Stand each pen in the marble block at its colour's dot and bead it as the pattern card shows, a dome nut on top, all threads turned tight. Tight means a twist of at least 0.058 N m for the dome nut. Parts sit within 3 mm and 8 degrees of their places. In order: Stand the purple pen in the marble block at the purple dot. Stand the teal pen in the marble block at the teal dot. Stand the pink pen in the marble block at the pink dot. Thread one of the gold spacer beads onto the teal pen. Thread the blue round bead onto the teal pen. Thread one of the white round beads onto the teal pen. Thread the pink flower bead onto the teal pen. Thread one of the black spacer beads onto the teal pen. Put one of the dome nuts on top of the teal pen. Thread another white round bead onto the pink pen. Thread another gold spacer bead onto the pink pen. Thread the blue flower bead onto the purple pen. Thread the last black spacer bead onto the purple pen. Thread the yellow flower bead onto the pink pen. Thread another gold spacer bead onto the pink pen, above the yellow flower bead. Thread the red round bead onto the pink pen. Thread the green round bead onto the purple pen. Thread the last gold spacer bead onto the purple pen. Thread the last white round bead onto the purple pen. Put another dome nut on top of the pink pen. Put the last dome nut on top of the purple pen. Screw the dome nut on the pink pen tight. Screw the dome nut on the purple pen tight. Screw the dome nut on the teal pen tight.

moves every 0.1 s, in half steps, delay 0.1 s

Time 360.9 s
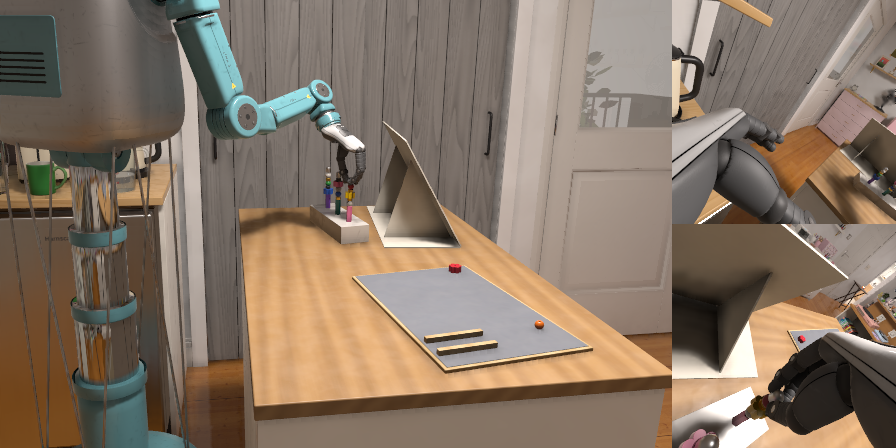C516 R511576633500600501562501422005t515537624i524559625m506555625e447534598 L332540693585537462464488407096t515512623i521394624m504394625e269527618

R497498505497564503500t503508497
Rt503508498
R499498501499504501500i499493498
R500498500i499492498
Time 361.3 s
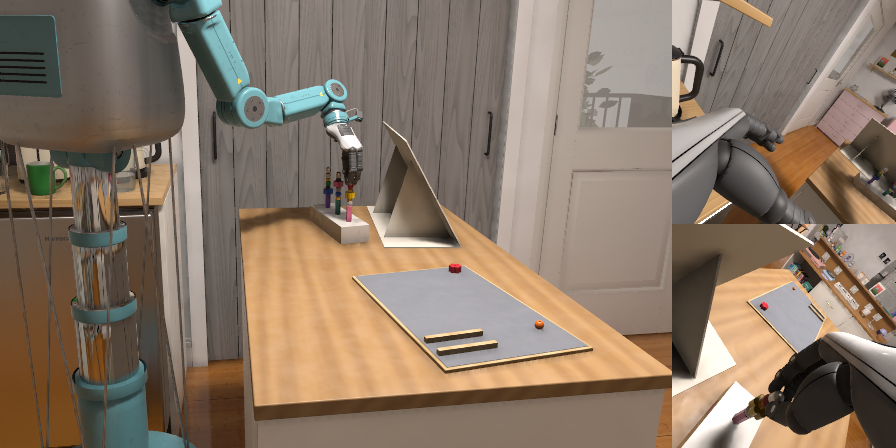C516 R511576634499600500538500407005t515537624i523558625m506555624e449530607 L332540692585537462464488407096t515512623i521394624m504394625e269527618

hold
Rt503507498i499493498
Rt503506499i499494498m500501501
Rt502504499i499496499
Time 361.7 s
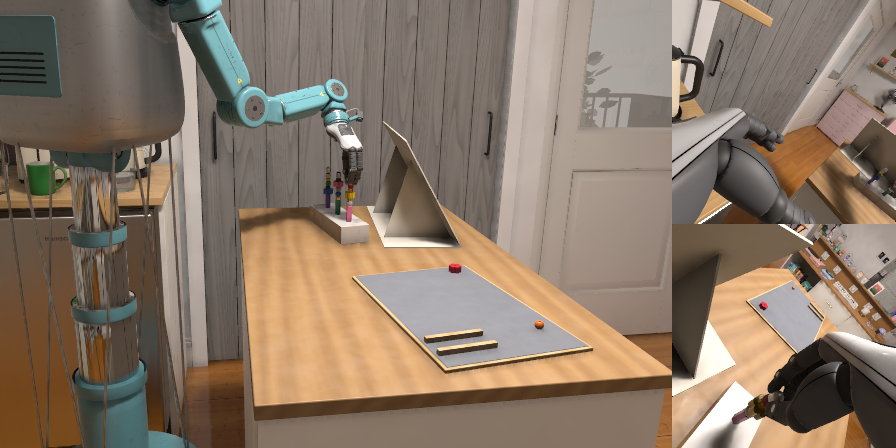C516 R511576634499600500537500407005t515537624i524558626m506555625e449530607 L332540693585537462464488407096t515512623i521394624m504394625e269527618

R500500500500498500500t501502499i499498499
R500500500500494500500t500500499i499500500m500500499
R500500500500492500500t500499500i500501500m500501499
R500500500500490500500t500498500i500502500m500502499
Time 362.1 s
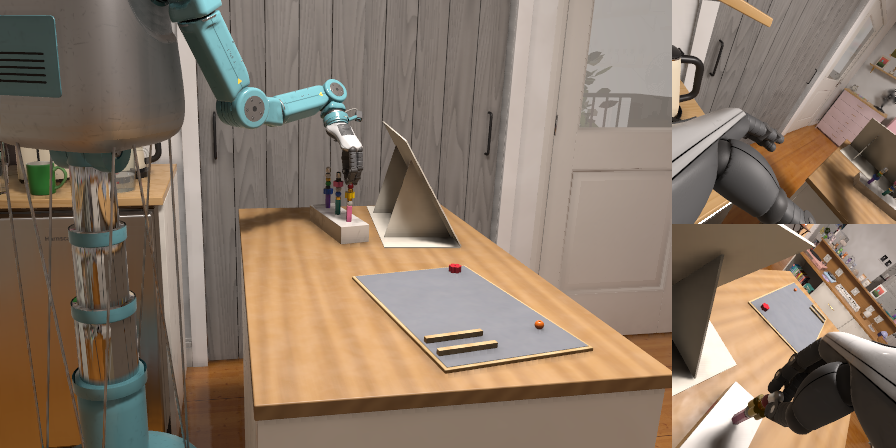C516 R511576634499600500541500409007t515535624i524560626m506556624e449531606 L332540693585537462464488407096t515512623i521394624m504394625e269527618

R500500500501462499500t500498500i500502500m500503500
R499500499501424499500t500496500i500505500m500505501e487528418
R497500497500402500500t500496500i500504500m500506501
R497500497500396500500i500502499
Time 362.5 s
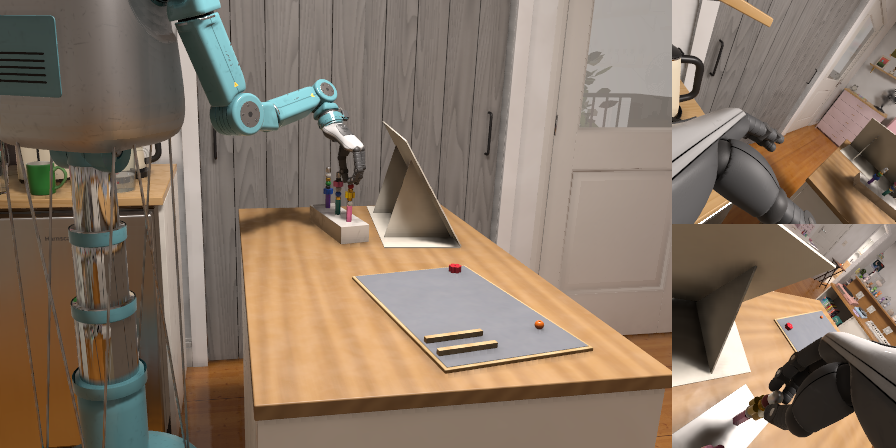C516 R511576634500600500578500437015t515532624i524564626m506561625e447535592 L332540693585537462464488407096t515512623i521394624m504394625e269527618

R499500499500396500500e510502379
R500500497500396500500
R500500497501394501500m500501500
R500500497501394501500
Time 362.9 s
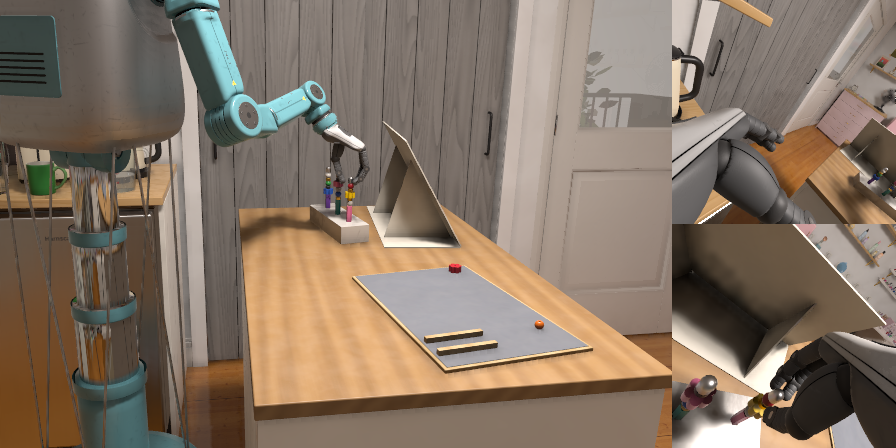C516 R511576633500600499600500509018t515531624i524564625m506563625e451533567 L332540693585537462464488407096t515512623i521394624m504394625e269527618

R501500499501396501500e563436396
R501500499501396501500
R503500497501398501500
R504500499503400503500t500499500
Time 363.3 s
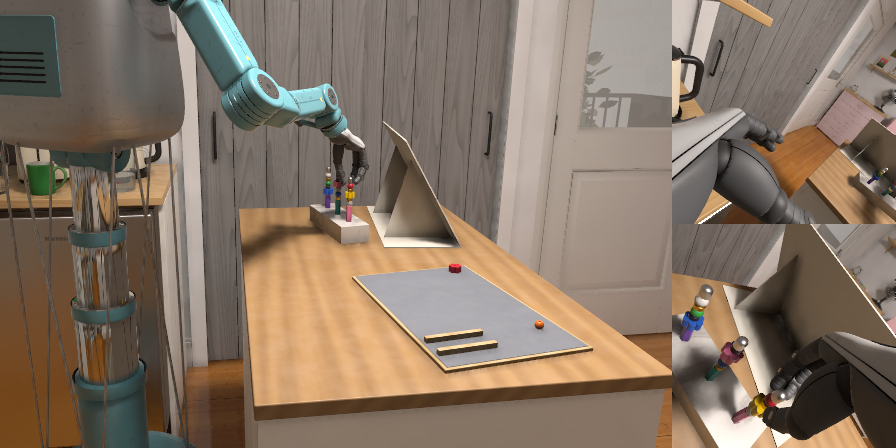C516 R510576633501600498565501576018t515531624i524564625m506564625e467517549 L332540693585537462464488407096t515512623i521394624m504394625e269527618

R503498500503410503500
R506496500503424500500
R507498499501432501500e559430525
R509498498500434500500
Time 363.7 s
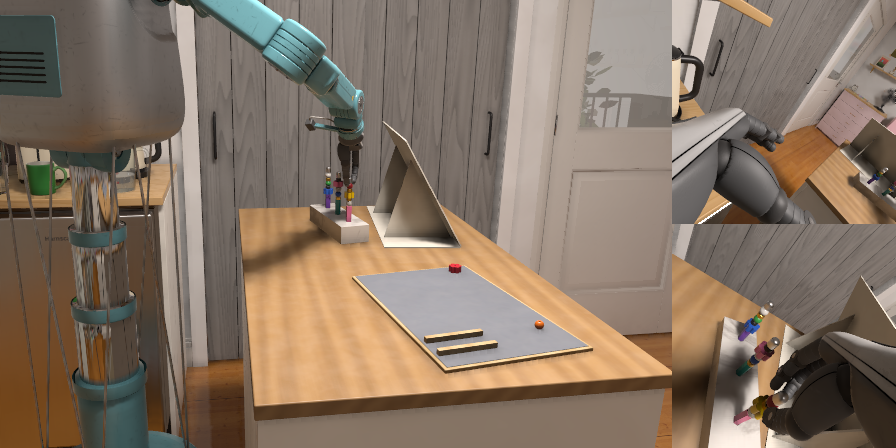C516 R510576633500600499511501599019t515530624i524564625m506564625e485497550 L332540693585537462464488407096t515512623i521394624m504394625e269527618

R507496499500430500500
R504498502501424501500
R503500503501414501500
R503500503501406501500
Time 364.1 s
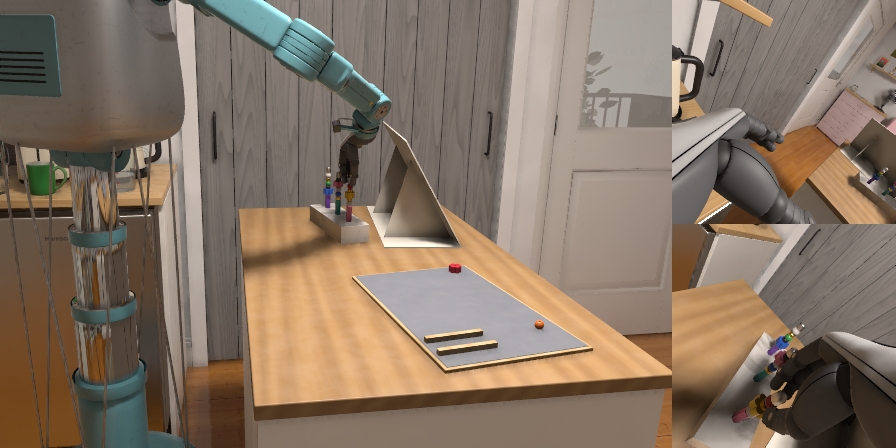C516 R511576633500600500457500590019t515530624i524564625m506564625e486501560 L332540692585537462464488407096t515512623i521394624m504394625e269527618

R501498501500432500500
R501496501500470500500
R499500499
hold
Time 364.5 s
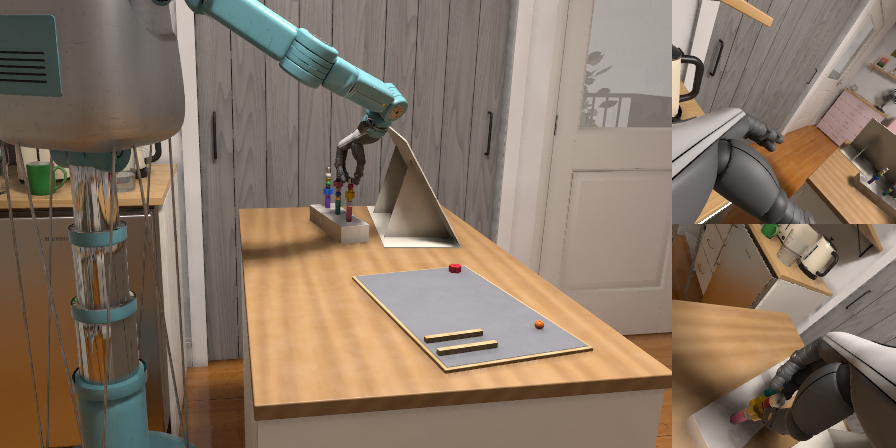C516 R512576633500600501431499573019t515530624i524564625m506564625e488503569 L332540693585537462464488407096t515512623i521394624m504394625e269527618

hold
hold
hold
R501502499
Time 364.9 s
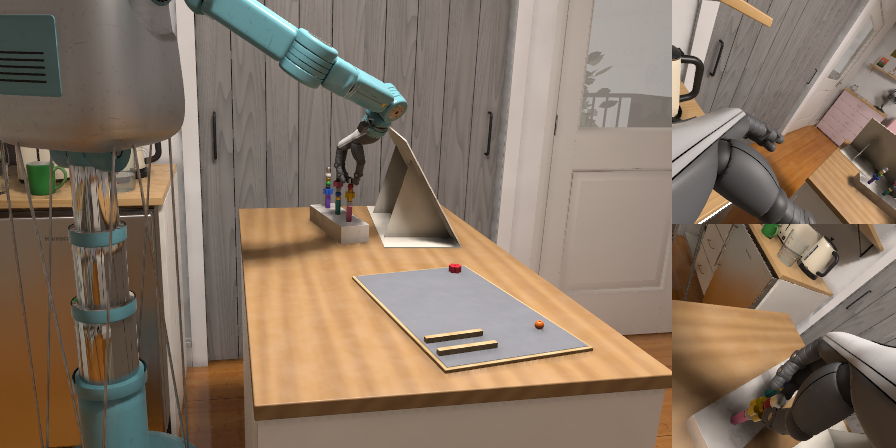C516 R511576633500600500431500573019t515530624i524564625m506564625e488503569 L332540693585537462464488407096t515512623i521394624m504394625e269527618

hold
hold
hold
R501500499500504500500t501504500i500497500m500496500
R501500499500506500500i500496500
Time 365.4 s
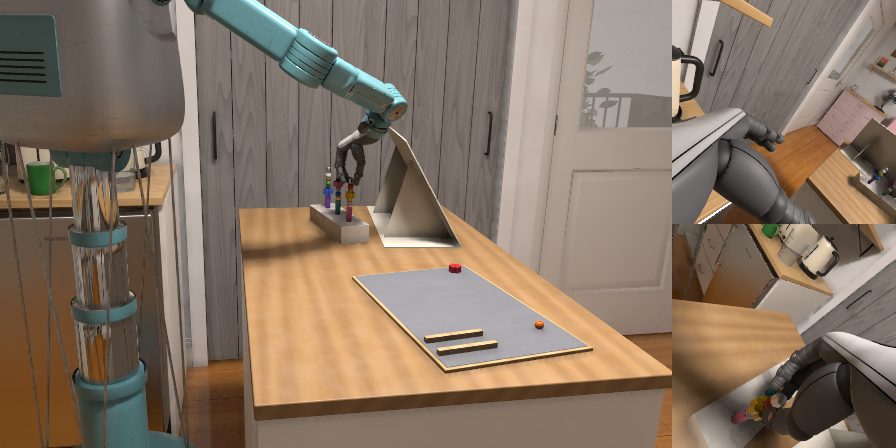C516 R512576633500600500432500574018t515530624i524563625m506563625e488503568 L332540693585537462464488407096t515512623i521394624m504394625e269527618

R500500500500506500500m500495500
R499500501500508500500t500504500i500496500m500496500
R500500500500508500500i500496500
R500500500500514500500t500503499i499499500m500498499
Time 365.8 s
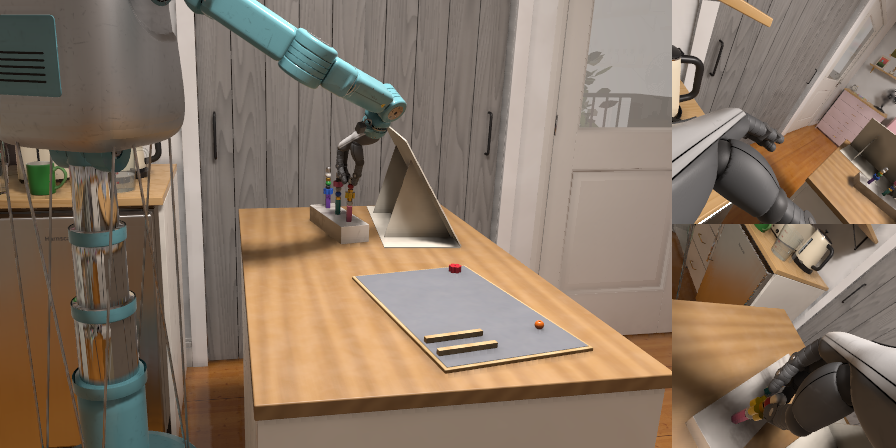C516 R512576633500600500436500577009t515535624i524558625m506558625e487503567 L332540693585537462464488407096t515512623i521394624m504394625e269527618

R500500500500548500500t501513496i498495498m500493497
R500502497499584499500t501514495i499495498
R499500496500588497500t501508498i500497499m500495498
R497498500501576499500t500508497i499496499m500495498
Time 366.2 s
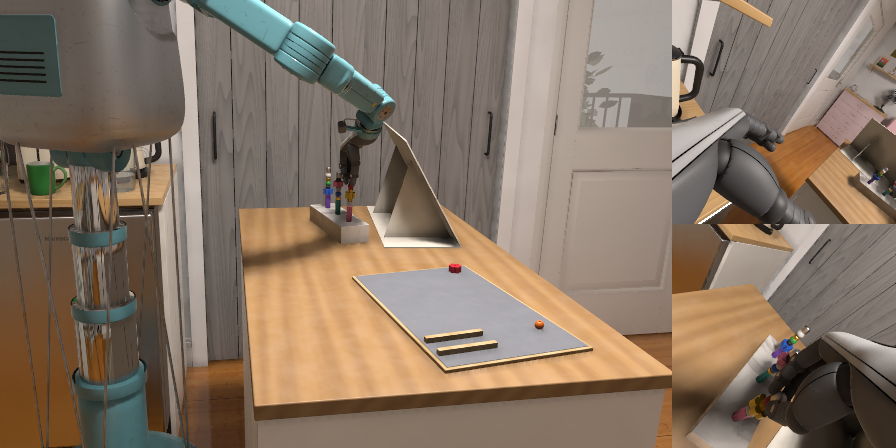C516 R512576632501600499479501598005t516537623i524557625m506557625e486499555 L332540692585537462464488407096t515512623i521394624m504394625e269527618

R497500503503568500500t501510496i499495498m500494497e496478466
R496500504501566501500t500511496e471520467
R496498501501568501500t501514495i499493497m499492496e444562470
R499498499500570500500t501515495i499493498
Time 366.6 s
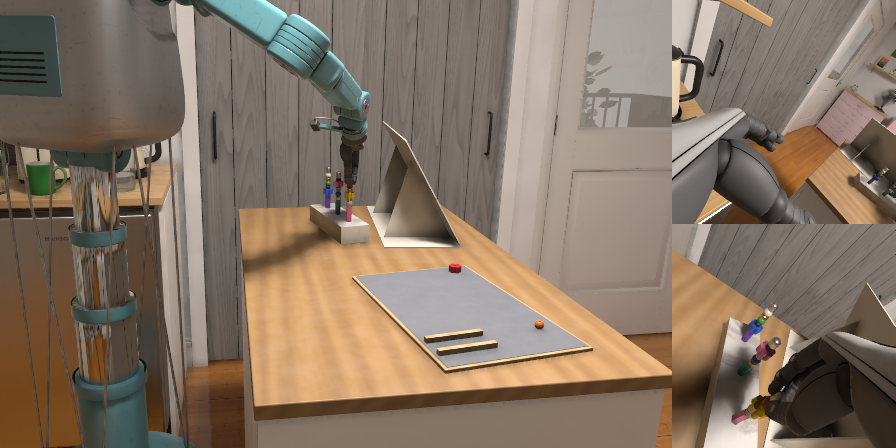C516 R511576633500600499528501596004t516537623i524557624m506557625e480502548 L332540693585537462464488407096t515512623i521394624m504394625e269527618

R500500500501578499500m499492497
R501500501500594497500
R501500501499608499500t500513496
R500500503500612500500t500511496i498494498m500493497
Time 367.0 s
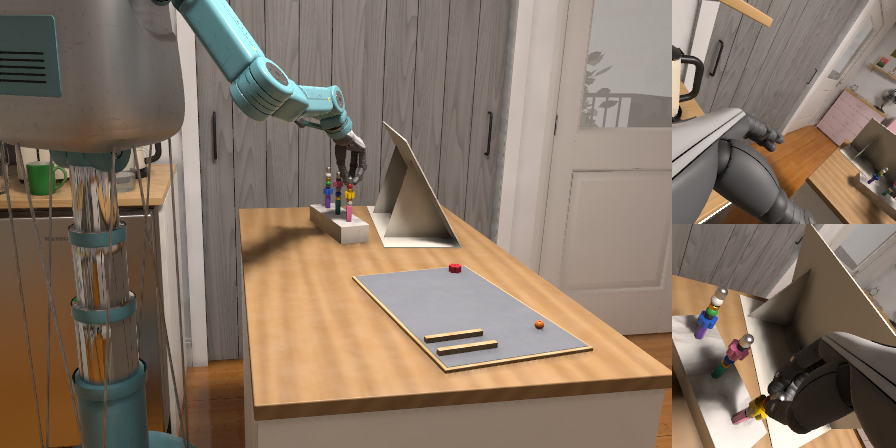C516 R511576633500600500581500558004t516538623i524556625m506556625e461523552 L332540692585537462464488407096t515512623i521394624m504394625e269527618

R498500504500610500500t500510496i498495498m500494497
R498500504497610500500t499509497i499496499m500495498
R500500506497610500500t499508498i499496499e465534627
R498500507497610500500t499508498i500497499m500496498
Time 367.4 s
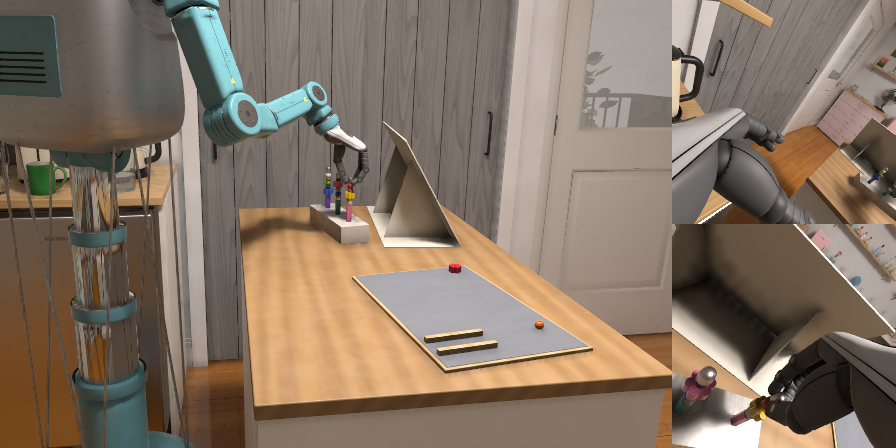C516 R511576633500600501598500481005t515537624i524556625m506557625e448535575 L332540693585537462464488407096t515512623i521394624m504394625e269527618

R498500504499610501500t500507498
R498500504499610501500t500506498i500498499m500496498
R500500506499610501500t500505498m500497498e521468620
R500500506499610501500i499499499
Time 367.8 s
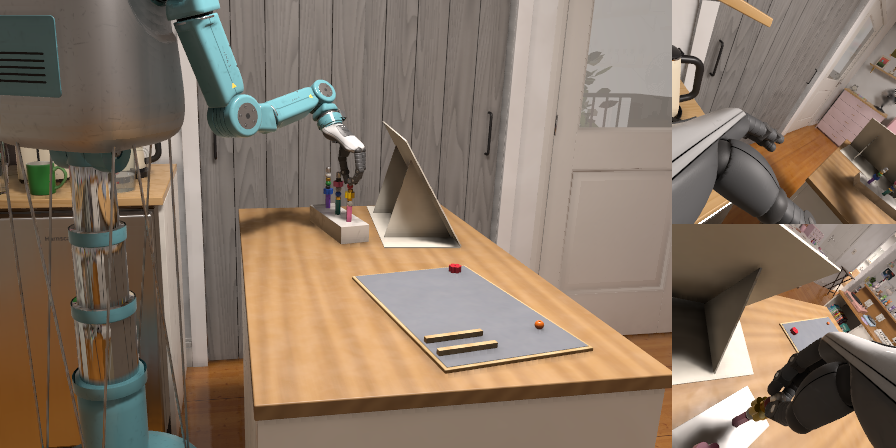C516 R511576634500600501554501416005t515536624i524556625m506557625e447533602 L332540693585537462464488407096t515512623i521394624m504394625e269527618

R500500503497586503500m500497499
R498498504499542501500t500508497i499498499m500495498
R499498501t501511497i499495499m500494498
Rt501512496i499494498m500492497
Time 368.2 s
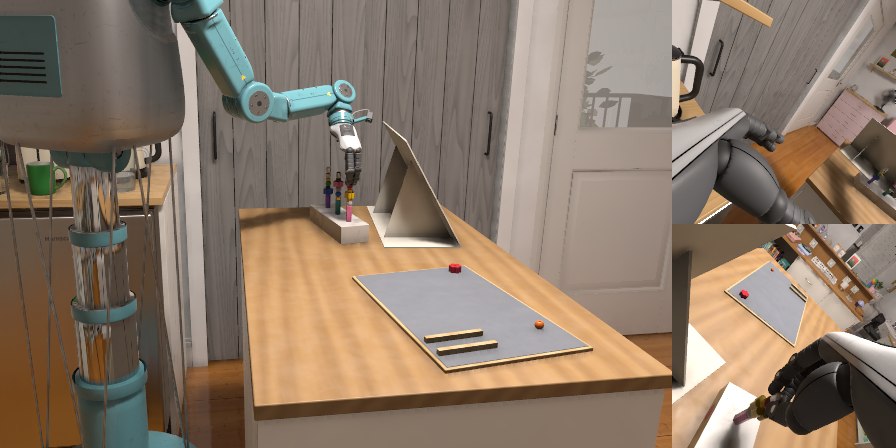C516 R511576634500600500517500401005t515537623i523557625m506557625e451527612 L332540693585537462464488407096t515512623i521394624m504394625e269527618

hold
Ri499495498m499493497
Rt500510497i499496499m499494497
R501498501t500509497i499497499
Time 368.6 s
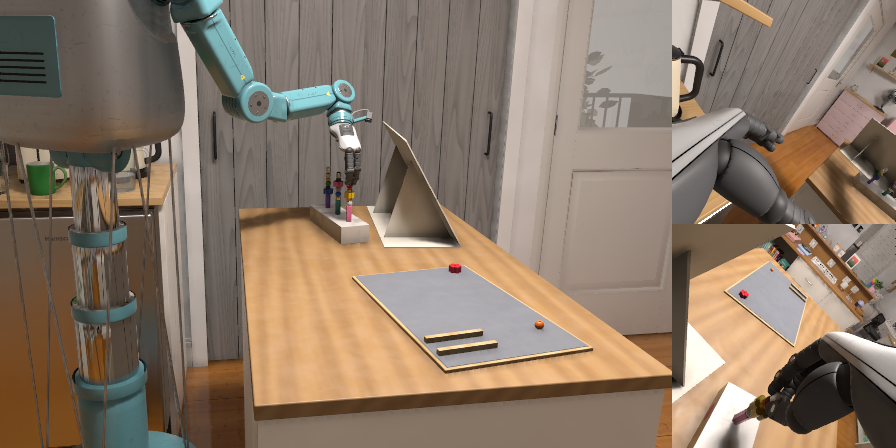C516 R511576634500600500518500402004t515537624i524556625m506557625e451527612 L332540693585537462464488407096t515512623i521394624m504394625e269527618

Rt500508498
Rt500507498m500495498
hold
Ri500498499m500496498
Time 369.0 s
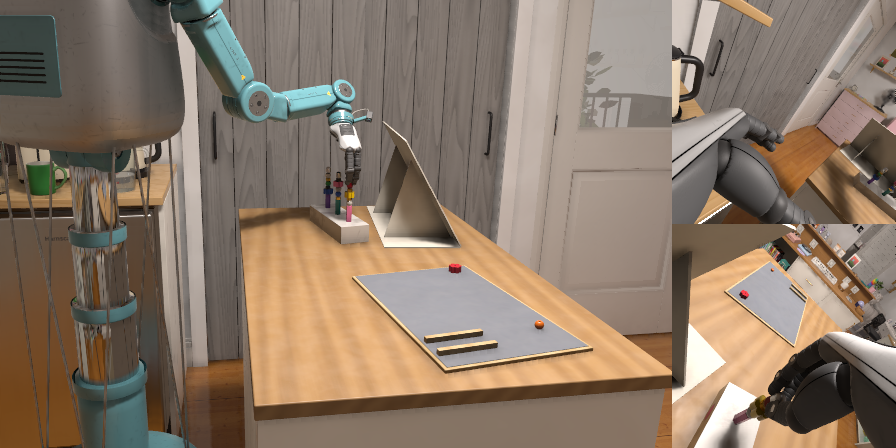C516 R511576634500600500518500402005t515537624i523557625m506557625e451527612 L332540693585537462464488407096t515512623i521394624m504394625e269527618

Rt500505498m500497498
R500500500500498500500t500502500i500499500m500499500
R500500500500494500500t500499500i499500500m500501500
R500498500500492500500t500499500i500501500m500501500
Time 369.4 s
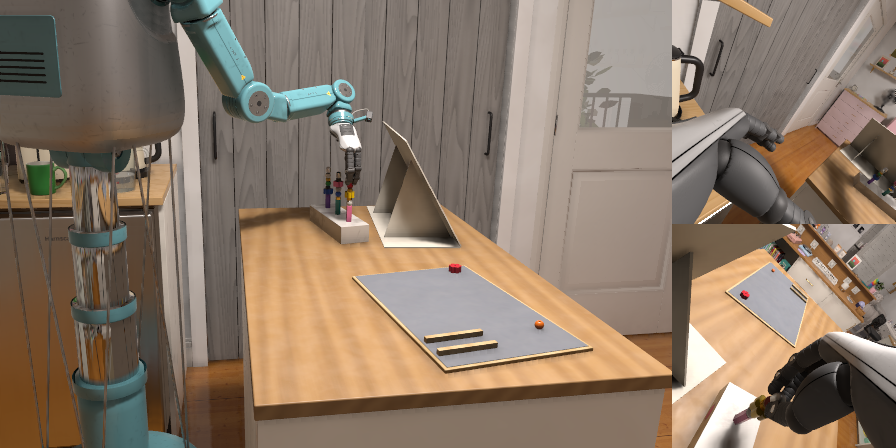C516 R512576634500600500520500402007t515536624i524557625m506558625e451528612 L332540693585537462464488407096t515512623i521394624m504394625e269527618

R499500499500486500500t500498500i500502500m500502500
R499500499500452500500t500498500i500503500m500502500
R499500499500412500500t500496500i500504500m500504500
R497500497500394500500m500504500e478538391
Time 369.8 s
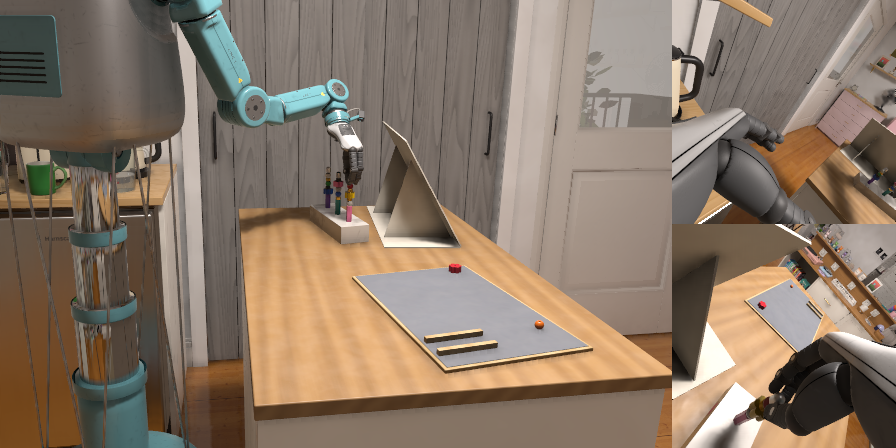C516 R511576634500600500552500415012t515533624i523560625m506560625e448532603 L332540693585537462464488407096t515512623i521394624m504394625e269527618

R497500497500390500500t500497500i500503500
R499502499500390500500
R499502499500390500500m500501500e515498372
R500500497500390500500
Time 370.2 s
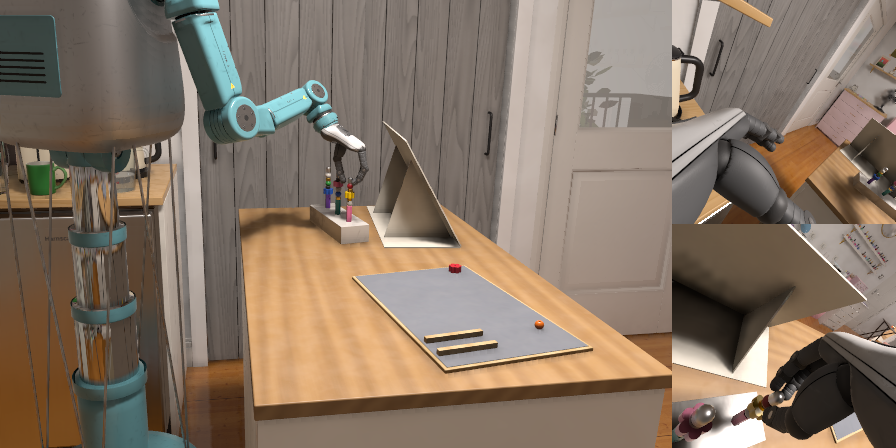C516 R511576634500600499598500479018t515530624i523563625m506563625e448536577 L332540693585537462464488407096t515512623i521394624m504394625e269527618

R500498497501388501500
R503498497501390501500
R503500497501390501500e579420399
R504498499504392502500
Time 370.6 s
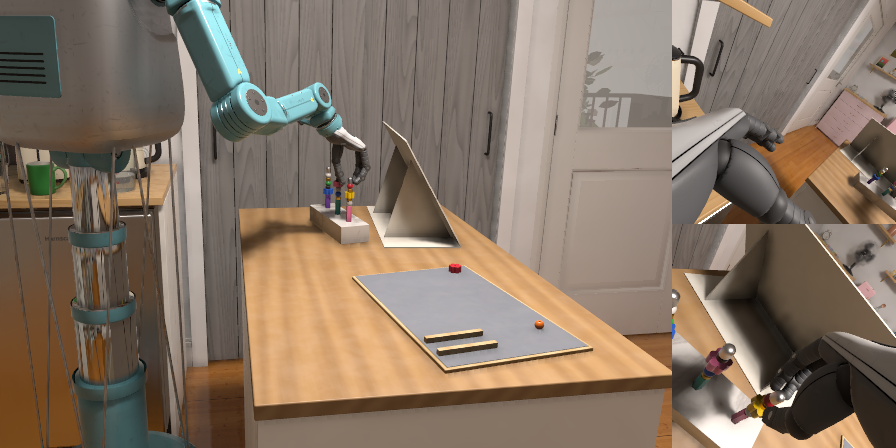C516 R510576633501600498582501557018t515530624i523563625m506564625e460525554 L332540693585537462464488407096t515512623i521394624m504394625e269527618

R504498499503396503500
R504498499501410501500
R507498499501424501500
R507498499501430501500e568422523
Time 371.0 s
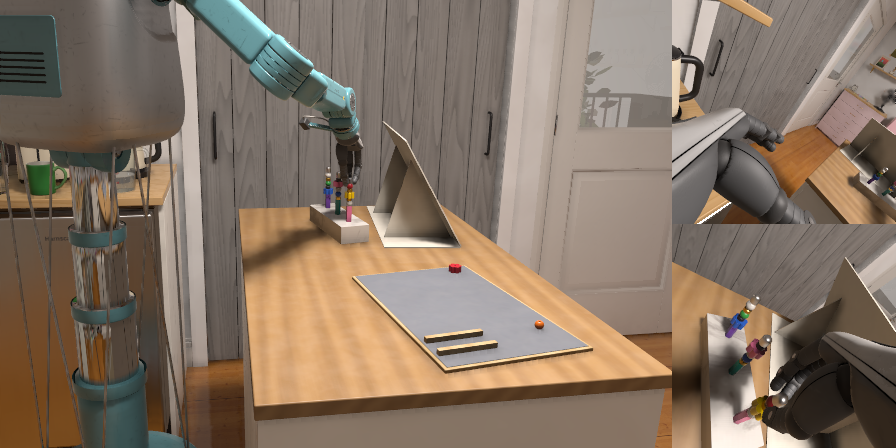C516 R510576633501600499527501596018t515530624i523563625m506564625e480502548 L332540693585537462464488407096t515512623i521394624m504394625e269527618

R510496499501432501500
R510496499501432501500
R507498502501430501500
R503500503501418501500
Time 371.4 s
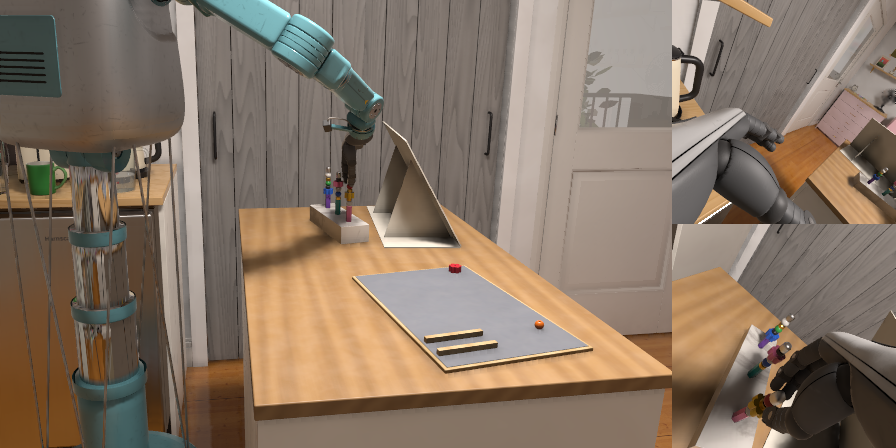C516 R511576633500600499477501597018t515530624i523563625m506564625e486499555 L332540693585537462464488407096t515512623i521394624m504394625e269527618

R503498503501402499500
R503496503501420499500
R501496501500462500500
hold
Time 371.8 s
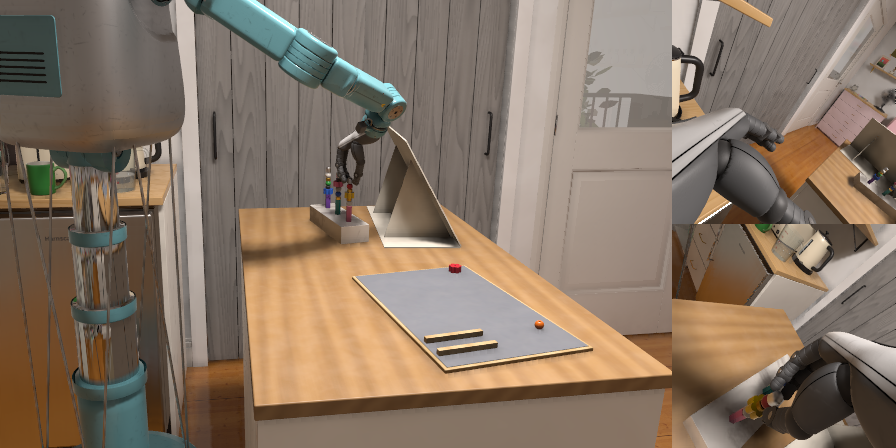C516 R512576634500600501432500573018t515530624i523563625m506564625e488503568 L332540693585537462464488407096t515512623i521394624m504394625e269527618

hold
hold
hold
R501502501500502500500t500503500i500498500m500496500
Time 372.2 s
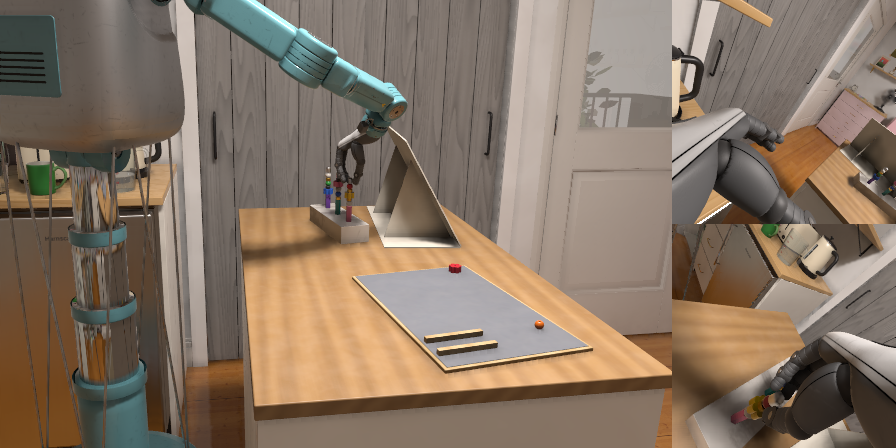C516 R512576633500600500432500573018t515530624i523563625m506564625e488503568 L332540693585537462464488407096t515512623i521394624m504394625e269527618

R500502500500506500500t500505500i500496500m500495500
R499500499500508500500m500495500
R501498499500508500500t500504500i500496500m500496500
R501500499500506500500t500502499i501500500m500499499
